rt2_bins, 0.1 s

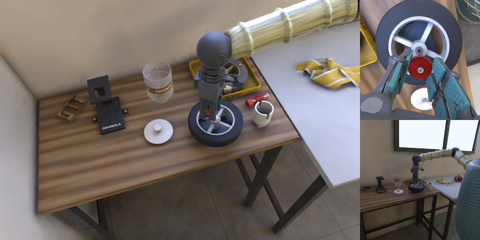R 668 -214 922, 0 2 -100, -39 92 2, 36. Camera 349 189 1612, 43 -37 -82, -71 -70 -6

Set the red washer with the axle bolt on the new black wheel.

0 128 127 127 128 128 131 195
